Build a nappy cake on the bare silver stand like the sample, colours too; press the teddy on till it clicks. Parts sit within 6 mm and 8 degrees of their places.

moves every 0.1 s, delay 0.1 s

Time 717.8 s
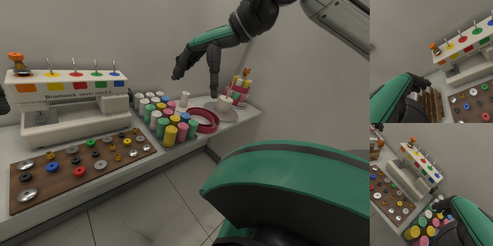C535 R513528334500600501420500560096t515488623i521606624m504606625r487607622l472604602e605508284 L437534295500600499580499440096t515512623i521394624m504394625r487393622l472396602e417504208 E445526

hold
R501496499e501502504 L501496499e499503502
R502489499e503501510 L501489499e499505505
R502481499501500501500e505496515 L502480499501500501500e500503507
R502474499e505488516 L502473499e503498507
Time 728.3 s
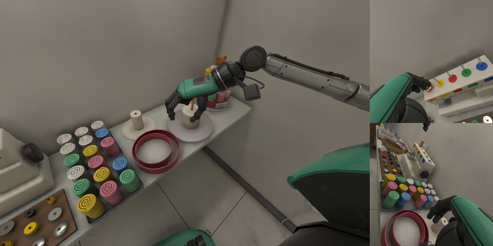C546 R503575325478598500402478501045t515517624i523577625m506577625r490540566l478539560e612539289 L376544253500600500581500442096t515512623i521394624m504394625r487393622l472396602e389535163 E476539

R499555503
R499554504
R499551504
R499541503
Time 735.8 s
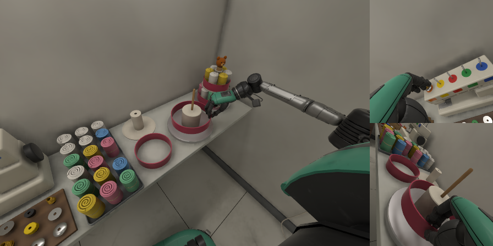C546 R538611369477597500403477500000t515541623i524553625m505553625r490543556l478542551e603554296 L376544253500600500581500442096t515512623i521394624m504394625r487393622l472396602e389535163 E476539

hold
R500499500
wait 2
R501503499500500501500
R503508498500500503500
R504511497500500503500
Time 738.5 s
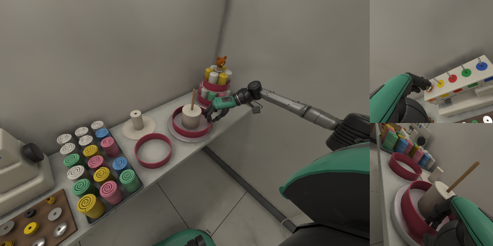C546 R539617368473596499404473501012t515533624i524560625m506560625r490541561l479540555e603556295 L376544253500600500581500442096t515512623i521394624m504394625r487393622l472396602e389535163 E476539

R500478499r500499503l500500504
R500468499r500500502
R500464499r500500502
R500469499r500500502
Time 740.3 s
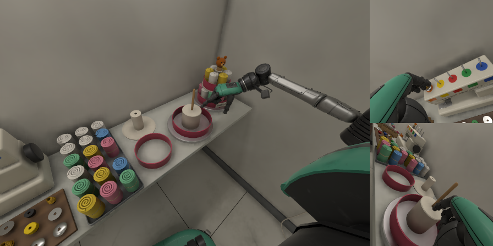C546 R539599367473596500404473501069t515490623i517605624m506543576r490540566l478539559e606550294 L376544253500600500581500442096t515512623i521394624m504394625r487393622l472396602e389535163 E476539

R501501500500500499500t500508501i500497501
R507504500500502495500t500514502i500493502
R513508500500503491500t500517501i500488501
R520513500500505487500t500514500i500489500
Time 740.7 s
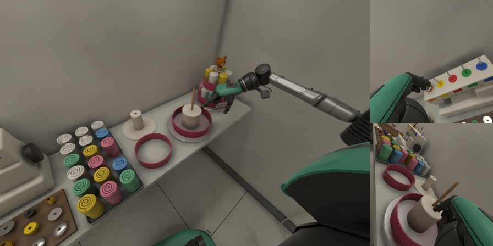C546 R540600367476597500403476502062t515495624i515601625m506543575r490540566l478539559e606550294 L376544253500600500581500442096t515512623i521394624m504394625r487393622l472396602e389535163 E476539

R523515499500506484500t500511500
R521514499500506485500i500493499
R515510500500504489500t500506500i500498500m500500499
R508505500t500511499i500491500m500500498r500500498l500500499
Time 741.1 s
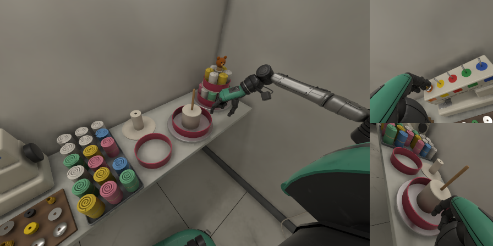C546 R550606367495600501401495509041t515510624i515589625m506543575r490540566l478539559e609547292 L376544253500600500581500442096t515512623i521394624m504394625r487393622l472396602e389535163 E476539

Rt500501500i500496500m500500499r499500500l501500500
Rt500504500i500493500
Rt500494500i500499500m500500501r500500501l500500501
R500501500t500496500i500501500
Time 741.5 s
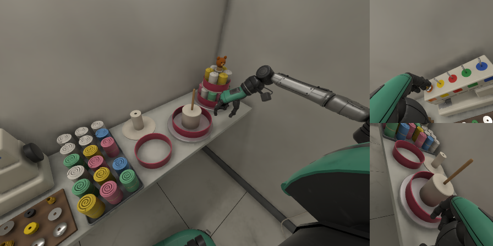C546 R552607367500600501401500510031t515516624i515581625m506543574r490540566l479539559e609547292 L376544253500600500581500442096t515512623i521394624m504394625r487393622l472396602e389535163 E476539

R500508500i500502500
R501515499
R501519499499500499500
R500517499
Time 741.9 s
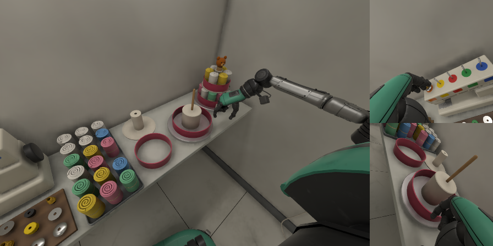C546 R552611367500600500401500510036t515512624i515582625m506543574r490540566l478539560e609548292 L376544253500600500581500442096t515512623i521394624m504394625r487393622l472396602e389535163 E476539

R498511499
R496504500
R495500500
R495499500
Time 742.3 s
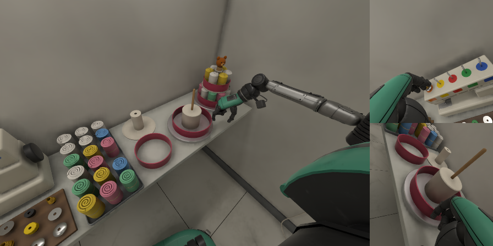C546 R551615367500600500401500510036t515512624i515583625m506543574r490540566l478539560e608549293 L376544253500600500581500442096t515512623i521394624m504394625r487393622l472396602e389535163 E476539

hold
R499498500
R502491500
R503482500
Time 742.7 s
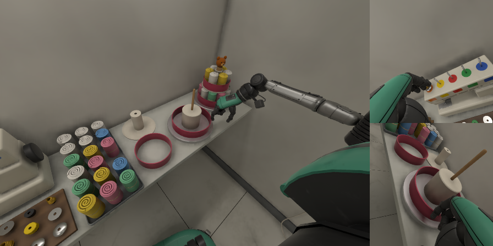C546 R550615367500600500401501510036t515512624i515583625m506543574r490540566l478539560e607550293 L376544253500600500581500442096t515512623i521394624m504394625r487393622l472396602e389535163 E476539

R503478500
R502481499
R501489499
hold
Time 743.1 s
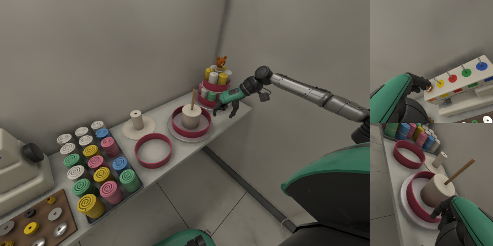C546 R551607367500600500401501510036t515512624i515583625m506543574r490540566l478539560e609547292 L376544253500600500581500442096t515512623i521394624m504394625r487393622l472396602e389535163 E476539

hold
hold
R501509499
R501518497e501500498
R500522497
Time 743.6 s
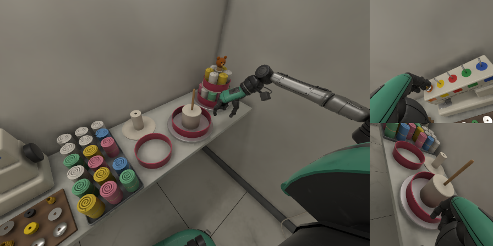C546 R551608367500600500401500510036t515512624i515583625m506543574r490540566l478539560e609547292 L376544253500600500581500442096t515512623i521394624m504394625r487393622l472396602e389535163 E476539

R499517498
R497511499
R496504499
hold
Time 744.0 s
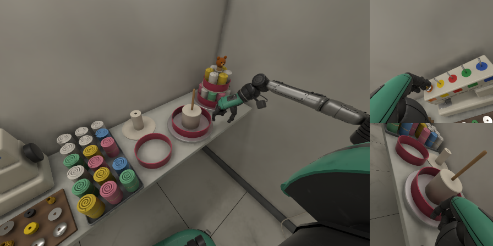C546 R551615366500600500401500510036t515512624i515583625m506543574r490540566l478539560e608548292 L376544253500600500581500442096t515512623i521394624m504394625r487393622l472396602e389535163 E476539

R498498500
R500491500
R502482500
R503478499
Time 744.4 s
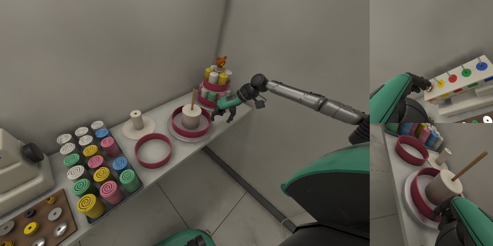C546 R550614366501600500401501510036t515512624i515583625m506543574r490540566l478539560e608548292 L376544253500600500581500442096t515512623i521394624m504394625r487393622l472396602e389535163 E476539

R502481499
R500489499
hold
R501499500
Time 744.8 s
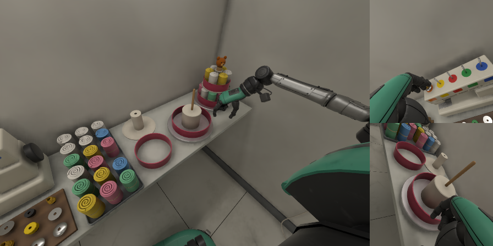C546 R551607366500600500401500510036t515512624i515583625m506543574r490540566l478539560e609546292 L376544253500600500581500442096t515512623i521394624m504394625r487393622l472396602e389535163 E476539

hold
hold
R500500500
R500505500
R501514501
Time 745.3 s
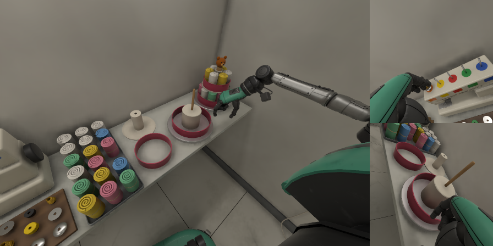C546 R551606366500600500401500510036t515512624i515583625m506543574r490540566l478539560e609546292 L376544253500600500581500442096t515512623i521394624m504394625r487393622l472396602e389535163 E476539

R501520501
R501521501
R499514501501501501500
R497507500
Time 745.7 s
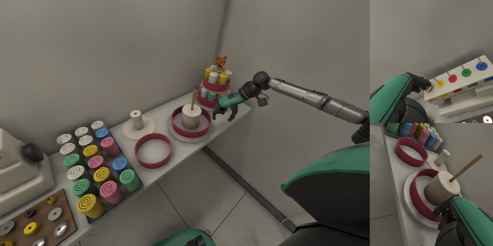C546 R551613366500600500401500510036t515512624i515583625m506543574r490540566l478539560e608548292 L376544253500600500581500442096t515512623i521394624m504394625r487393622l472396602e389535163 E476539

R496501500
hold
R499494500
R501486500
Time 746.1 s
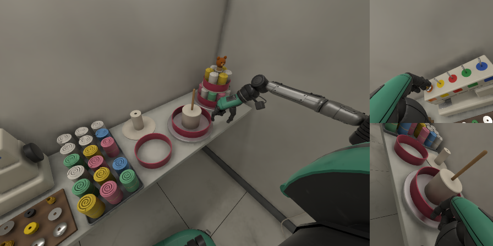C546 R550615366500600500401500511036t515512624i515583625m506543574r490540566l478539560e608549292 L376544253500600500581500442096t515512623i521394624m504394625r487393622l472396602e389535163 E476539

R502480500
R503479499
R501484499
hold
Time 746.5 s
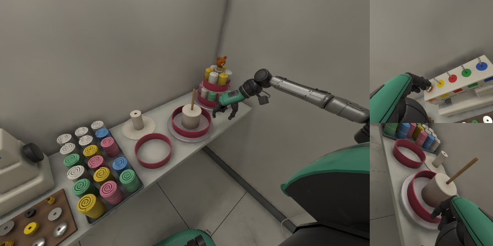C546 R551609366500600501401500511036t515512624i515583625m506543574r490540566l478539560e609546291 L376544253500600500581500442096t515512623i521394624m504394625r487393622l472396602e389535163 E476539

hold
R501500500
hold
R501505500
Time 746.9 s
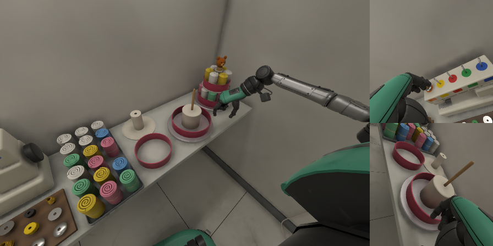C546 R551607366500600501401500511036t515512624i515583625m506543574r490540566l478539560e610546291 L376544253500600500581500442096t515512623i521394624m504394625r487393622l472396602e389535163 E476539

R501514500
R501520500
R500520499
R499514499
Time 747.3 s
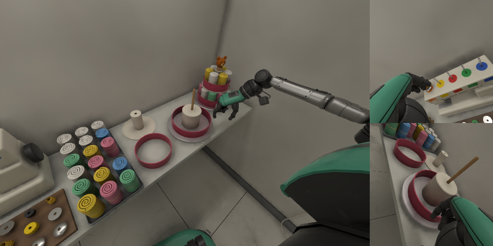C546 R551611366500600500401500511036t515512624i515583625m506543574r490540566l478539560e609547292 L376544253500600500581500442096t515512623i521394624m504394625r487393622l472396602e389535163 E476539

R497507500
R497502500
R498500500
R499494500
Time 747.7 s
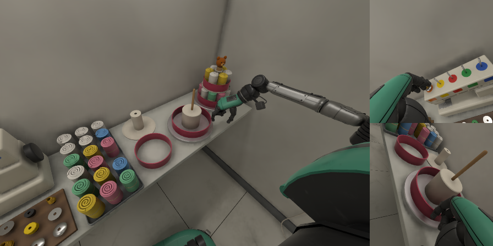C546 R550615366500600500401500511036t515512624i515583625m506543574r490540566l478539560e608549292 L376544253500600500581500442096t515512623i521394624m504394625r487393622l472396602e389535163 E476539

R501485500
R502479499
R502479499
R501485499
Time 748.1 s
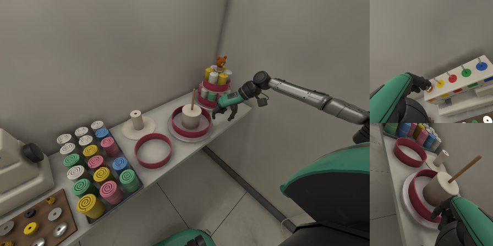C546 R551610366500600501401500511036t515512624i515583625m506543574r490540566l478539560e609547291 L376544253500600500581500442096t515512623i521394624m504394625r487393622l472396602e389535163 E476539

R501493500
hold
hold
hold
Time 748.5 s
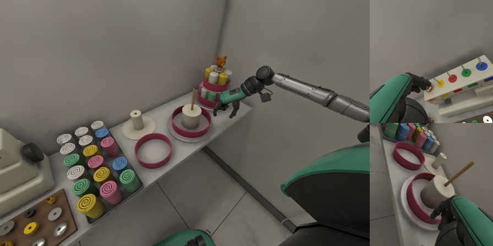C546 R551607366500600501401500511036t515512624i515583625m506543574r490540566l478539560e610546291 L376544253500600500581500442096t515512623i521394624m504394625r487393622l472396602e389535163 E476539

R501508500
R501516500
R501521500499499499500
R500519500e497503502
R498513500500500500500
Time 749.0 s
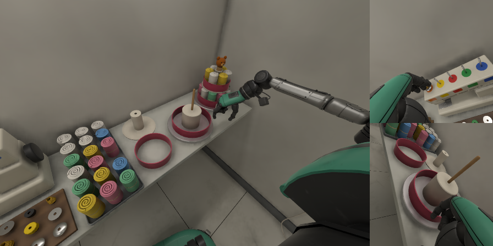C546 R551612366500600500401500511036t515512624i515583625m506543574r490540566l478539560e609548292 L376544253500600500581500442096t515512623i521394624m504394625r487393622l472396602e389535163 E476539

R497504500
R496500500
R496500500
R497500501
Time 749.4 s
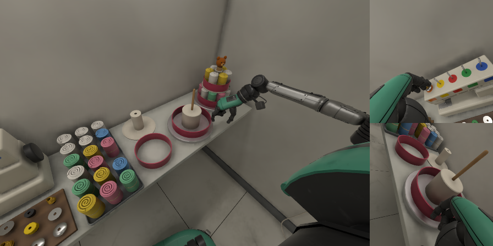C546 R550615366500600500401500511036t515512624i515583625m506543574r490540566l478539560e608548292 L376544253500600500581500442096t515512623i521394624m504394625r487393622l472396602e389535163 E476539

R498498500
R500490500
R502482499
R503479499
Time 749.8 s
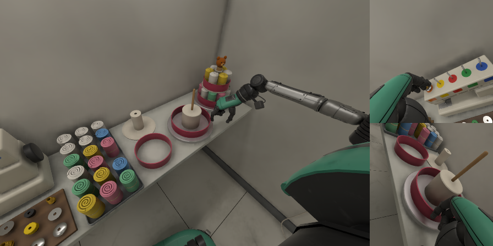C546 R549614366500600500401500511036t515512624i515582625m506543574r490540566l478539560e608548292 L376544253500600500581500442096t515512623i521394624m504394625r487393622l472396602e389535163 E476539

R503481499
R502489500
R501495500
hold
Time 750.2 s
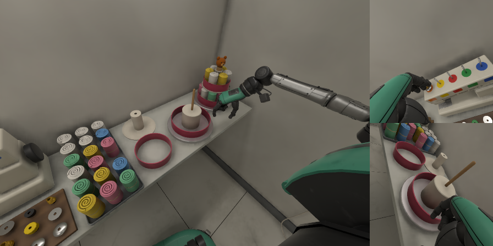C546 R550607366500600500401500511036t515512624i515582625m506543574r490540566l478539560e609545292 L376544253500600500581500442096t515512623i521394624m504394625r487393622l472396602e389535163 E476539

hold
R490499492
R479499483
R468498473
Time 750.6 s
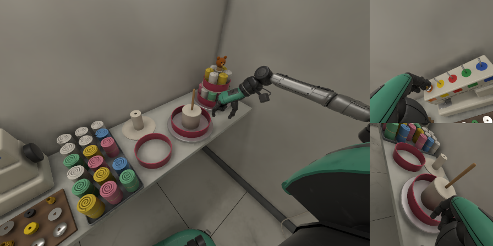C546 R548606364500600500401500511036t515512624i515582625m506543574r490540566l478539560e610545291 L376544253500600500581500442096t515512623i521394624m504394625r487393622l472396602e389535163 E476539

R461497467
R457497464499499500500
R457497464
R457497465
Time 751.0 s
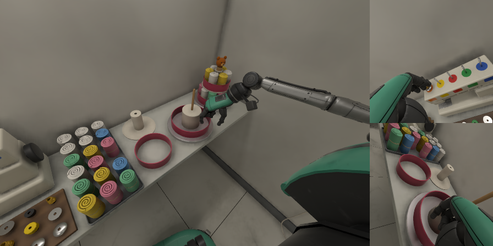C546 R532605351500600500401500510036t515512624i515582625m506543574r490540566l478539560e611544290 L376544253500600500581500442096t515512623i521394624m504394625r487393622l472396602e389535163 E476539

R458497465500500500500
R457497465
R457497464
R457497464e486512513
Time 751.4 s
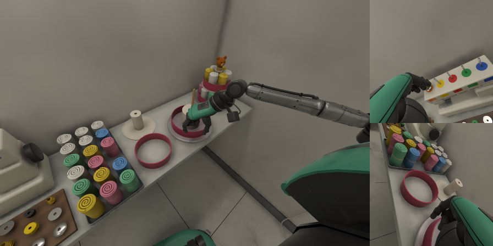C546 R514604337500600500401500510036t515512624i515582625m506543574r490540566l478539560e609546291 L376544253500600500581500442096t515512623i521394624m504394625r487393622l472396602e389535163 E476539

R458497465e483513515
R458497465500499500500
R457496465
R457497465
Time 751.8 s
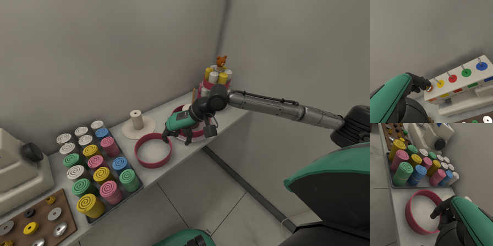C546 R497603322500600500400500509036t515512624i515582625m506543574r490540566l478539560e603552297 L376544253500600500581500442096t515512623i521394624m504394625r487393622l472396602e389535163 E476539

R457496465
R458497465
R458497465
R458497466500500500500
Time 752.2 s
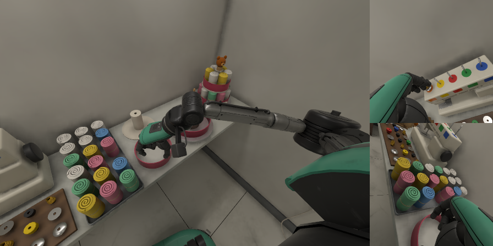C546 R479601308500600500400500509036t515512624i515583625m506543574r490540566l478539560e589561304 L376544253500600500581500442096t515512623i521394624m504394625r487393622l472396602e389535163 E476539

R460496467
R468497473
R477498481e472505505
R488499491
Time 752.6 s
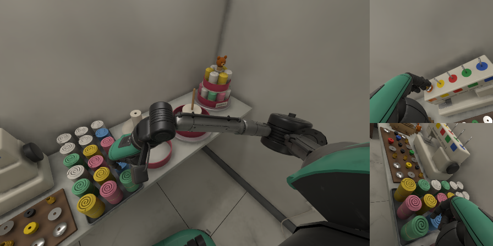C546 R464600296500600500400500509036t515512624i515583625m506543574r490540566l478539560e572569309 L376544253500600500581500442096t515512623i521394624m504394625r487393622l472396602e390535163 E476539

hold
hold
hold
R500507499t500502500i500497500
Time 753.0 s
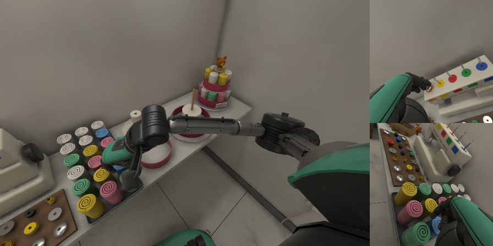C546 R462600294500600500400500509036t515512624i515583625m506543574r490540566l478539560e568569310 L376544253500600500581500442096t515512623i521394624m504394625r487393622l472396602e389535163 E476539

R500513499t500505500i500496500m500500499r500500499l501500499
R501516499t500502500i500498500m500501500r499500500l501500500
R501514500t500504500i500497500m500500499l500500499
R501511500t500503500i500497500m500500498r500501498l500500498
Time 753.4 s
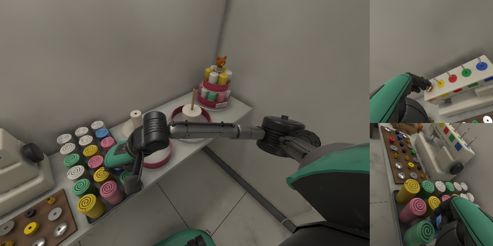C546 R462605294500600500400500509032t515515624i515580625m506544574r490540565l479539559e569571309 L376544253500600500581500442096t515512623i521394624m504394625r487393622l472396602e389535163 E476539

R500507500t500504500i500495500m500500501r500500501l500499500
Rt500504500i500495500m500500501l500500501
Rt500504500i500495500
Rt500499500i500499500
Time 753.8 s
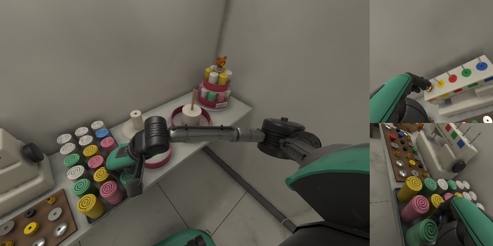C546 R462607294500600500400500509026t515518624i515575626m506543574r490540566l478539560e569572308 L376544253500600500581500442096t515512623i521394624m504394625r487393622l472396602e389535163 E476539

Rt500502500i500496500m500500499r500500499l501500499
Rm500500497r500500497l501500498
Rt500504499i500496499l501500497
R501497501t500505499i500496499m500500497r500500497
R502487501r500501498l500501498
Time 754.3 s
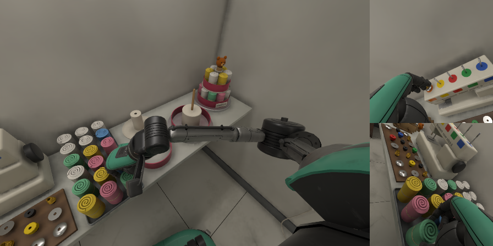C546 R462607294500600500400500509025t515518624i515574626m506543572r490540564l479539558e569572308 L376544253500600500581500442096t515512623i521394624m504394625r487393622l472396602e389535163 E476539

R506477504m500500498r500501498
R519475514500503500500i501496500
R532479525500505499500
R541482532500506499500
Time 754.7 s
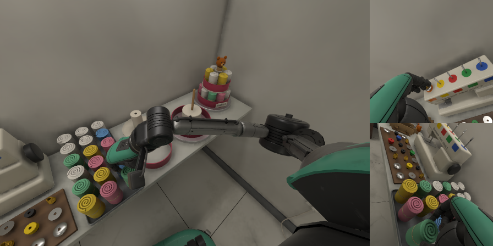C546 R465600296500600500401500511024t515519624i515574625m506544569r490541562l479540556e572568309 L376544253500600500581500442096t515512623i521394624m504394625r487393622l472396602e390535163 E476539

R542483533500506500500
R542484532500506500500
R542484532499507500500
R541483533499507500500
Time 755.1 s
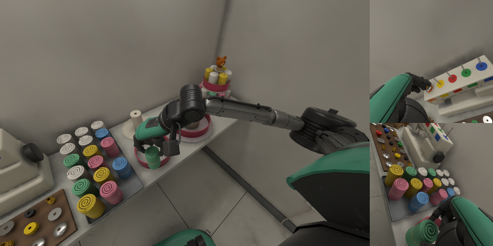C546 R482593310500600500402500519024t515519624i515573626m506543569r490541562l479540556e590560305 L376544253500600500581500442096t515512623i521394624m504394625r487393622l472396602e389535163 E476539

R541483533500507500500
R542483533500506499500
R542484532500506499500
R541483533500506500500
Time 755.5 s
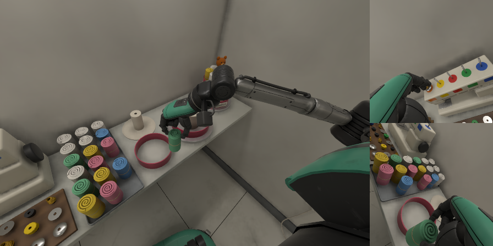C546 R499587323500600500404500529024t515519624i515573626m506543569r490541562l479540556e604549297 L376544253500600500581500442096t515512623i521394624m504394625r487393622l472396602e389535163 E476539

R541483533500507500500
R541484534500507500500
R540485535500507500500
R536488539500506500500
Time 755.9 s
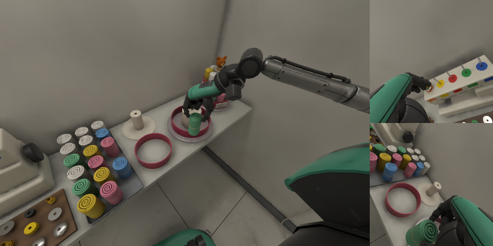C546 R516580337500600500407500537023t515520624i515573626m506543569r490541562l479540556e613539288 L376544253500600500581500442096t515512623i521394624m504394625r487393622l472396602e389535163 E476539

R531491544500506500500
R522497549500507499500
R513502553500507499500e484516521
R504508554500506500500
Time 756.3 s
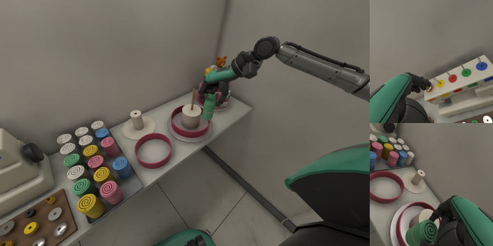C546 R529577354500600500411500546023t515520624i515573626m506543569r490541562l479540556e613538288 L376544253500600500581500442096t515512623i521394624m504394625r487393622l472396602e389535163 E476539

R499510552501505500500
R497510541
R497506530501503499500t502503500i500497499
R498503515
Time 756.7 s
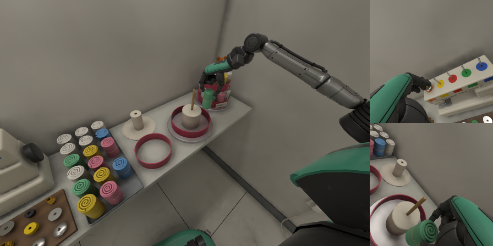C546 R530580374500600499414500552023t515520624i515573626m506543569r490541562l479540556e603546298 L376544253500600500581500442096t515512623i521394624m504394625r487393622l472396602e389535163 E476539

R499501505501501500500
L500499499
Rt499504500
R499501500
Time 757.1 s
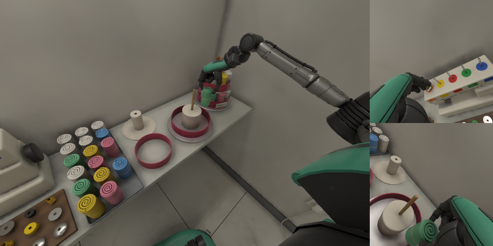C546 R530582378500600499415501553023t516520624i515573625m506543569r490541562l479540556e600547301 L376544253500600500581500442096t515512623i521394624m504394625r487393622l472396602e389535163 E476539

R499508501
R499516502
R500521502499500501500
R500522501499500502500
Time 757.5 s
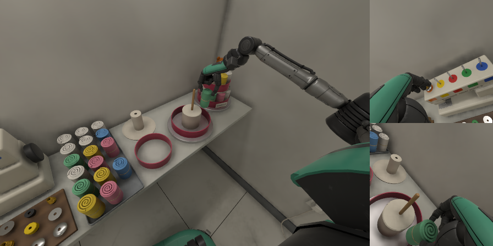C546 R530585379500600500415500553023t515520624i515573625m506543569r490541562l479540556e600548301 L376544253500600500581500442096t515512623i521394624m504394625r487393622l472396602e389535163 E476539

R500521500499500502500
R500519499
R500518500
R499519500
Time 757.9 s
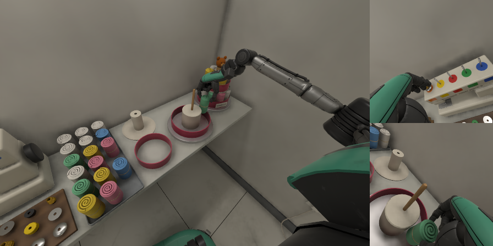C546 R530593379498600498415499553023t515520624i515573625m506543569r490541562l479540556e600550300 L376544253500600500581500442096t515512623i521394624m504394625r487393622l472396602e389535163 E476539

R499519500501500499500
R499519499502500498500
R499517499502500497500
R499514499502500497500
